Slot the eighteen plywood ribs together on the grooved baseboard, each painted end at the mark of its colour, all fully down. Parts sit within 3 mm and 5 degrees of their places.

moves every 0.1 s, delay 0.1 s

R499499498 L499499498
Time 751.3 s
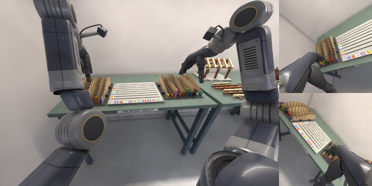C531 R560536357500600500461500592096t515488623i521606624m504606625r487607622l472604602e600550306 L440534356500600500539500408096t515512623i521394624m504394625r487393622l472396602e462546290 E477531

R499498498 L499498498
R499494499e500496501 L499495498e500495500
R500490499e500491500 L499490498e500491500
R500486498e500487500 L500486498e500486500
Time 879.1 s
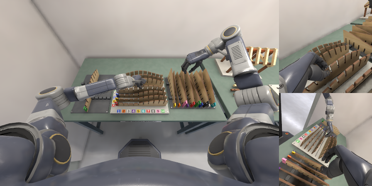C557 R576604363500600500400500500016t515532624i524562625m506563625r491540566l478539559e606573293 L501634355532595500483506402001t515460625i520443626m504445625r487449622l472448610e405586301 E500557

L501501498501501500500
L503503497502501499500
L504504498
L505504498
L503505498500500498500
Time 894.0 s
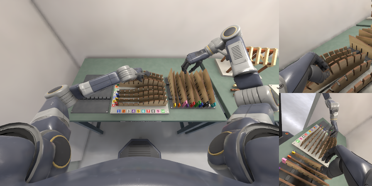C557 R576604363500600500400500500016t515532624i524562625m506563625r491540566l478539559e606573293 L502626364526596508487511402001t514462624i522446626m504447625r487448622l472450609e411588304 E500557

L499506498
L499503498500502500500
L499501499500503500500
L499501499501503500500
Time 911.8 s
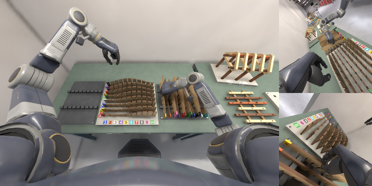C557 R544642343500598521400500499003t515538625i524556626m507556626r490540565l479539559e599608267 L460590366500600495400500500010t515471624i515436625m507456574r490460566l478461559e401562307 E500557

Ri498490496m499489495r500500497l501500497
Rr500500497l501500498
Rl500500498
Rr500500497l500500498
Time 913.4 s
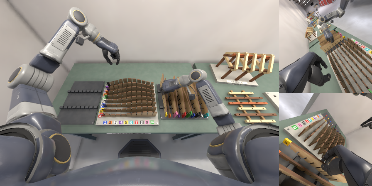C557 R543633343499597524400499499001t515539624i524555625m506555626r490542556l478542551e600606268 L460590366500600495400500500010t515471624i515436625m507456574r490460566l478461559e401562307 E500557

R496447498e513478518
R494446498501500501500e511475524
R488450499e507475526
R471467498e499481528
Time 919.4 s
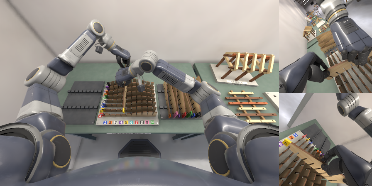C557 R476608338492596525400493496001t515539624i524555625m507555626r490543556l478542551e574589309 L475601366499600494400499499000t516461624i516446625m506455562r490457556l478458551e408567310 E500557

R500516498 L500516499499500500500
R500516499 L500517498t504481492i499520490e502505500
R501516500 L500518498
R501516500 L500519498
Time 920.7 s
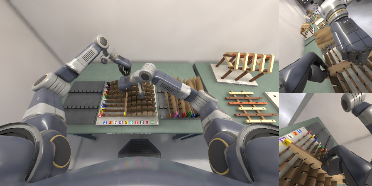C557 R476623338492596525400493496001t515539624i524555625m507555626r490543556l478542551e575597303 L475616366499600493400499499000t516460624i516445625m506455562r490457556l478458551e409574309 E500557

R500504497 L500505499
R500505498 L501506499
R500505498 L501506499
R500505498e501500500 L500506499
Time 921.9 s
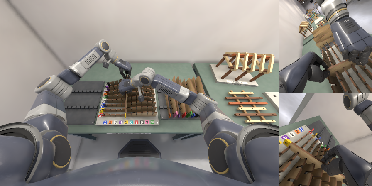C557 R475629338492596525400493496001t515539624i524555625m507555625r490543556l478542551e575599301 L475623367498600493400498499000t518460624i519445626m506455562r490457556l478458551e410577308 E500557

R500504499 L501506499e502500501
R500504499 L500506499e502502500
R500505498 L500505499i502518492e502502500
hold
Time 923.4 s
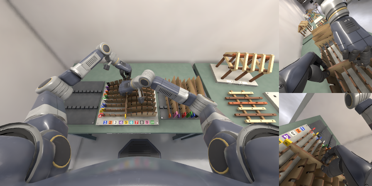C557 R475632338492596525400493496011t515534624i524560625m507560625r490542557l478541552e575601300 L475626366498600493400498499000t516460624i517445625m506455562r490457556l478458551e410578308 E500557

Rr500499507l500499503
Rl501498505
Rr500499505
Rm499500500l501499503
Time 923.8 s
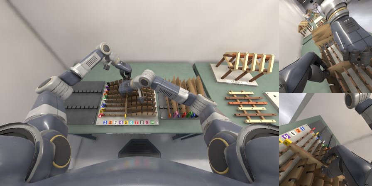C557 R475632338492596525400493496013t515533624i524561625m507561626r490541564l479539558e575601300 L475626366498600493400498499000t516460624i517445625m506455562r490457556l478458551e410578308 E500557

hold
R501497498i500499500m500499499l500500501
R501489496t501505499i499497499m500497498r500500499l500500499
R501486490500501499500t500503501i500497500m500497500r499500500l500500501
R500494480500501498500t501504499i499498499m500498499l500501500
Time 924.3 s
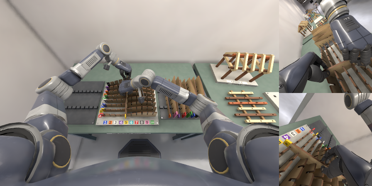C557 R476630338492596525400493496012t515533624i524560625m506560625r490540566l479539559e575600300 L475626366498600493400498499000t516460624i517445625m506455562r490457556l478458551e410578308 E500557

R501504472500501497500t500498501i500500501m500500501r500500501l500500501
R501507469500502496500t500503500i500496500m500496500
R501509471500502496500t500502501i500497501m500497501e500506495
R500511478t500504500i500495500m500496500e501505495
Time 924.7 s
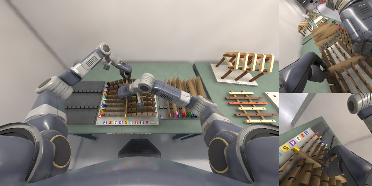C557 R476630327497597525400497499008t515535624i524558625m506558625r490540566l479539560e575602299 L475626366498600493400498499000t516460624i517445625m506455562r490457556l478458551e410578308 E500557

R500512487500501499500t500504500i500495500m500495500 L500501499
R500512494t500505500i500495500 L500505500
R501512498 L500509500
R501512500t500505499i499496499m500498500r500500499 L500511500
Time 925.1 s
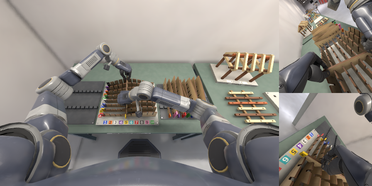C557 R476635321499597525400499500000t515540624i524552626m506551625r490540566l479539560e576605296 L475626367498600493400498499000t516460624i517445625m506455562r490457556l478458551e410578308 E500557

R501513500t501511496i498493497m499495498r500500497l500500498 L500512500
R500512500t500506498i499497499m500497499l501500497 L501511500500500499500t502481492i503519491
R500510500t500504499i500498499m500498499r500500497 L501509500
R502508499500500499500r500500497l501501497 L501504498500500500500
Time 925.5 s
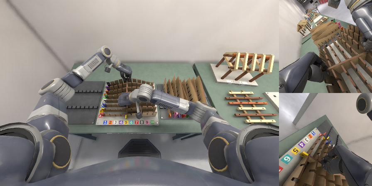C557 R476640321499597526400499500000t515542624i523550626m506549624r490540564l479539558e576607294 L475631367499600493400498499000t517460624i517445625m506455562r490457556l478458551e411581308 E500557

R502505499t500506498m500499501r500501498 Lt501488496i499512495
R502502500t501514494i498494497m500496499r500501498 L501501497t499498499i498503499
R502498500 L501500497t499501500i499499500
R502495500t501507497i499499499m500501500r500500501l500500501 L500499498t500502500i500497500
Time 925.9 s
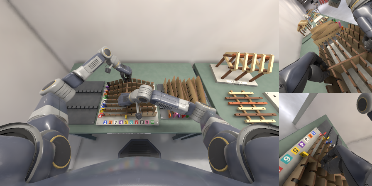C557 R476640321499597526400499500000t515543624i524550625m506549624r490541561l479540555e576607294 L475632367499600493400499498000t516461624i518444625m506455562r490457556l478458551e411581308 E500557

R501493499t500497500i501506501m500506501r500499503l500500503 L500498499t501503500i500496500
R500491499t500489501i500511501m500512501r500498503 Lt501503500
R500492498i500510500m500511501r500499503 L501497498t500503500m500500501r500501501l500500501
Rl500500502 Lt499502500i499499500m500501506r500502504l501502503
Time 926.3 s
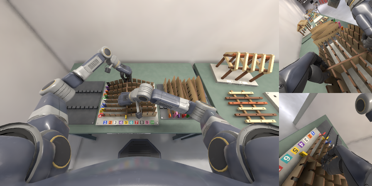C557 R476638321500597525400500500000t515540624i524555626m506554625r490540563l479540558e576606294 L475632367499600493400498499001t517464624i518441625m506455562r490457556l478458551e411581307 E500557

Rt500496500m500503500 Lt499502500i498499500m500500507l501503504
Rr500501501l500499501 Lt499501500i498499500m500500507r500501507l500501503
Lt499501500m500500503r500501505l500501502
Lm500500502r500500504l500500502
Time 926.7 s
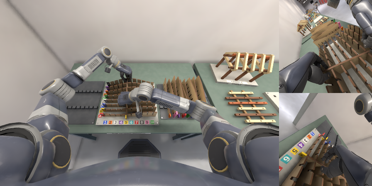C557 R476637321500597525400500500015t515532624i524562625m506562625r490540565l479540559e576606295 L475631367499600493400498499004t516467624i516440626m506456569r490459560l478460555e411581307 E500557

Lm500500502r500500502
R501494499 L500495499t499502500i499498500r500500502l500500502
R501482499 L500483499m500500502
R505472500 L501470499t500502500m500500502l500500502e496484504
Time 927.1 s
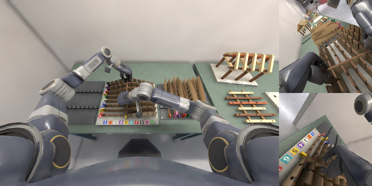C557 R476636321500597525400500500016t515531624i524562625m506562625r490540566l479539559e576605295 L475631367499600493400498499005t515467624i516439626m506456572r490459565l478461557e411581307 E500557

R517468502499500500500 L501462498r500500501e496480505
R531473505497500500500 L501459498t500501500i500499500l501500502e498480506
R543485507496500500500 L503458497e500481506
R549496508495500500500 L509463495t500501500i500499500e502483506
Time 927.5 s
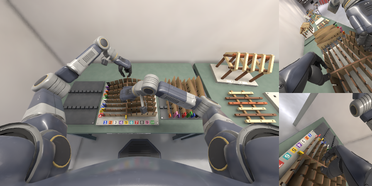C557 R483624322500597524400500500016t515531624i524562625m506562625r490540566l479539559e580601297 L476616367499600493400499499007t515469624i515437626m507456574r490460566l478461559e409573309 E500557

R551500508495500500500 L521473490e505487506
R551500508495500500500 L530484486501501499500t500501500i500499500
R550500508496500499500e526496476 L534493484t500501500
R549500508496500499500e523494479 L534498484t500501500i500499500
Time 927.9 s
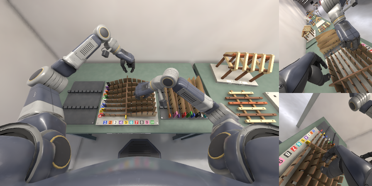C557 R505623326499599517400499500016t515531624i524562625m506562625r490540566l479539559e594601286 L483603363499600494400499499009t515470624i515437626m507456574r490460566l479461560e410568311 E500557

R550500509495500499500 L530500486501500499500t500501500
R550500509495500500500 L522500489
R549499508495500499500 L510499494
R549499508495500499500 L502499497
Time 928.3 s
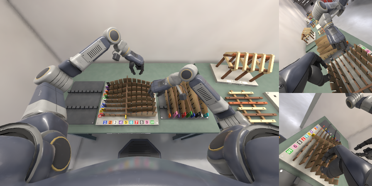C557 R526623330499599510400499500016t515531624i524562625m506562625r490540566l479539559e602599276 L496603358500600495400500500010t515471624i515436625m507456574r490460566l479461560e414569313 E500557

R549500509495500499500e513489491
R548502509496500499500e512489493 L499500499
R547507508496500499500e509491494
R539513506496500500500
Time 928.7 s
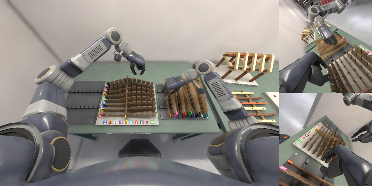C557 R548624334500600503400500500016t515531624i524562625m506562625r490540566l479539559e608596271 L497603357500600495400500500010t515471624i515436625m507456574r490460566l479461560e414569313 E500557

R523519503
R509519501
R502511500500500499500
hold
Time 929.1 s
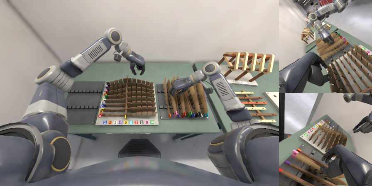C557 R560631336499600499400499500016t515531624i524562625m506562625r490540566l479539559e608596268 L496603357500600495400500500010t515471624i515436625m507456574r490460566l479461560e414569313 E500557

hold
hold
hold
hold
hold
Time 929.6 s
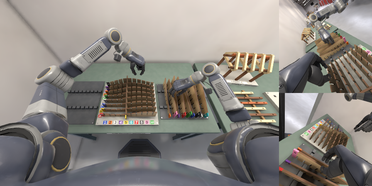C557 R560632336500600499400500500016t515531624i524562625m506562625r490540566l479539559e608597268 L496603357500600495400500500010t515471624i515436625m507456574r490460566l479461560e414569313 E500557

hold
R498499499
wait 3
R499508499
R499517499
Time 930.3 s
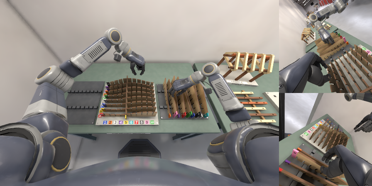C557 R560632336500600499400500500016t515531624i524562625m506562625r490540566l479539559e608597268 L496603357500600495400500500010t515471624i515436625m507456574r490460566l479461560e414569313 E500557

R499518498
R499515499
R499509499
hold
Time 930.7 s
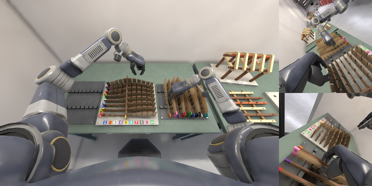C557 R559639336500600499400500500016t515531624i524562625m506562625r490540566l479539559e606600267 L496603357500600495400500500010t515471624i515436625m507456574r490460566l479461560e414569313 E500557

hold
Rt500505500i500496500m500496500
Ri500495500m500495500
Rt500505500i500495500m500495500
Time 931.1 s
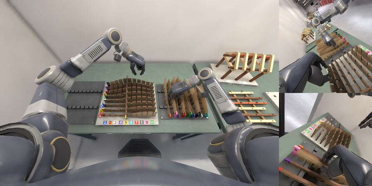C557 R559640336500600499400500500010t515534624i524559625m506559625r490540566l479539559e606600267 L496603357500600495400500500010t515471624i515436625m507456574r490460566l479461560e414569313 E500557

Rt500505500i500495500m500495500
Rt499504500i500495500m500495500
Ri500495500m500495500
Rt500505498i499498499m500498499
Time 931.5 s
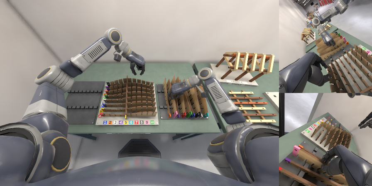C557 R559640336500600499400500500003t515536625i524555626m507555626r490540566l479539559e606600267 L496603357500600495400500500010t515471624i515436625m507456574r490460566l479461560e414569313 E500557

Rt501513495i498496498m499496497r500500498l500500498
Rt502521491i498493496m499493495r500500497l501500497
Ri498491496m499491495
Ri498490496m499490495r500500497l501501497
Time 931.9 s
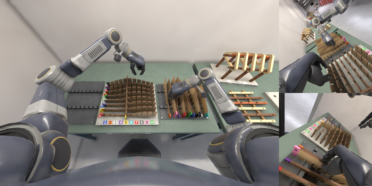C557 R559640336500600499400500500001t515539624i524555625m506555625r491540563l479539557e606600267 L496603357500600495400500500010t515471624i515436625m507456574r490460566l479461560e414569313 E500557

Rt502518493r499500497
Rl500500498
Rr500500497l500500498
hold
R500497499r500501497l500501498
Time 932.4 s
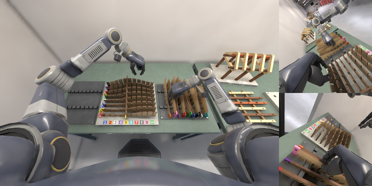C557 R559640336500600499400500500001t515539624i523555625m505555625r490540560l479540554e606600267 L496603357500600495400500500010t515471624i515436625m507456574r490460566l479461560e414569313 E500557

R500489499e505493504
R499478499e507490505
R500467498503500502500r500501499l500501499e507490502
R500457498506500504500e507490499
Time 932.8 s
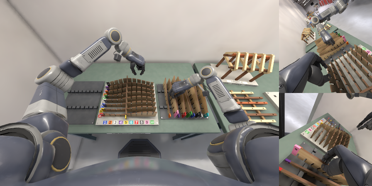C557 R559634336499600500400499500001t515539624i523554625m505555625r490541557l479541552e608597268 L496603357500600495400500500010t515471624i515436625m507456574r490460566l479461560e414569313 E500557

R500450498505501504500e508486503
R499446498r499501499l500501499e510480510
R496445499501500501500e509476516
R490449499e507476518
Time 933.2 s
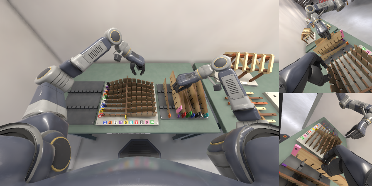C557 R559615336495600506400495500001t515539624i523554625m505555625r490542557l478542551e611592269 L496603357500600495400500500010t515471624i515436625m507456574r490460566l479461560e414569313 E500557

R473465497e500483521
R455482495e494493522
R446493494e489498524
R445498494e486499525
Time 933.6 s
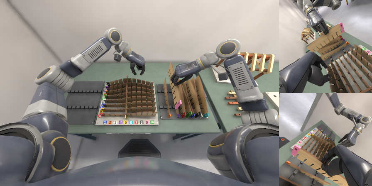C557 R548599335495600506400495500001t515539624i523555625m505555625r489542556l478542551e612584277 L496603357500600495400500500010t515471624i515436625m507456574r490460566l479461560e414569313 E500557

R445499494e484498527
R445501494e481496529
R448506494
R454512495
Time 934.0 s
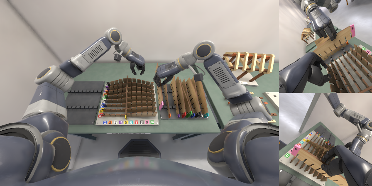C557 R522600332495600506400495500001t515539624i523555625m505555625r489542556l478542551e603583291 L496603357500600495400500500010t515471624i515436625m507456574r490460566l479461560e414569313 E500557

R470518496
R487520498
R497514498
hold
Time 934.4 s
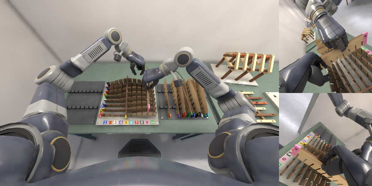C557 R511606331495600506400495500001t515539624i523555625m505555625r489542556l478542551e600587293 L497603357500600495400500500010t515471624i515436625m507456574r490460566l479461560e414569313 E500557

hold
hold
hold
R501507499499499499500 L513499499
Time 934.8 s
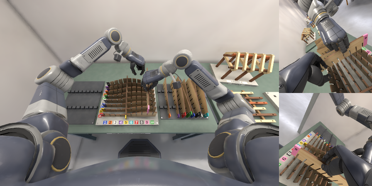C557 R511608331495600506400495500001t515539624i523555625m505555625r489542556l478542551e599588293 L496603357500600495400500500010t515471624i515436625m507456574r490460566l479461560e414569313 E500557

R502513499498499499500 L526499499
R502509499 L534501499e525496511
R501503499 L533505499t501499500i500501500e525496510
L521511498500501500500t501495499i501505499m500501499r500500499l500500499
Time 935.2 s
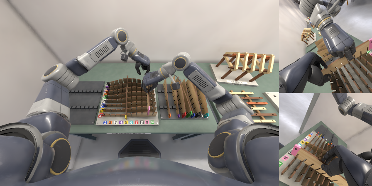C557 R512612331496600504400496499001t515539624i523555625m505555625r489542556l478542551e599589292 L506603357500600495400500500010t515471624i515436625m507456574r490460566l479461560e421568316 E500557

L506517498t500497500i500502500m500501500r500501500l500501500
L499519499t500496499i500504499r500500499l500500499
L498517499t499500500i499499500r500500501l500500501
L499511499t500497499i500504499r500500499l500499500
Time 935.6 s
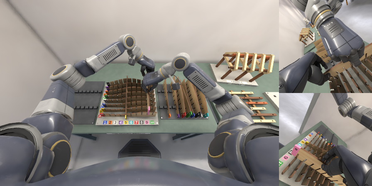C557 R512612331496600504400496499001t515539624i523555625m505555625r489542556l478542551e599590292 L511611357500600495400500500004t515467624i516440625m507457574r490460566l479461559e425572317 E500557

Lt500503501i500498501r500500501l500500501
Lt500498500i500503500r500500499l500500499
Lt500500501i500501501r500500501l501500500
Lt500496500i500504500
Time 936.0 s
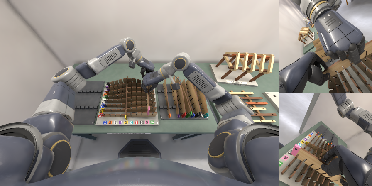C557 R512612331496600504400496499001t515539624i523555625m505555625r489542556l478542551e599590292 L511613357500600495400500500004t515468624i516440625m507457574r490460566l478461560e425573316 E500557

Lt500496500i501504500
Lt500496500i501505500
Lt500496500i501505500r500500499
Lt500498500i499500500
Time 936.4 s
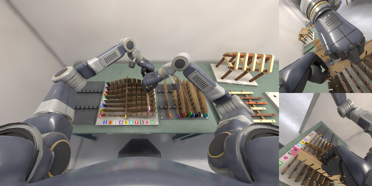C557 R512612331496600504400496499001t515539624i523554625m505555625r489542556l478542551e599590292 L511613357500600495400500500000t515463624i516444626m507457574r490460567l479461559e425573316 E500557

Lt501494498i501507497
Lt501487495i502515494m500500497r500500497l500500497
Lt502481492i504520491
Lm500500497r500500497
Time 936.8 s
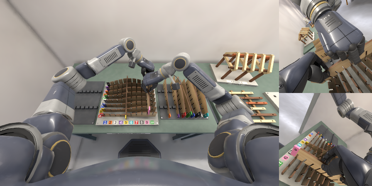C557 R512612331496600504400496499001t515539624i523554625m505555625r489542556l478542551e599590292 L511613357500600495400500500000t515462624i516446625m507457573r490460565l479461559e425573317 E500557

Li504519492m500500497r500500497l500500498
Lm500500497r500500497l501500498
Lm500500497r500500497l501499498
Lm500500497r500500497l500499498
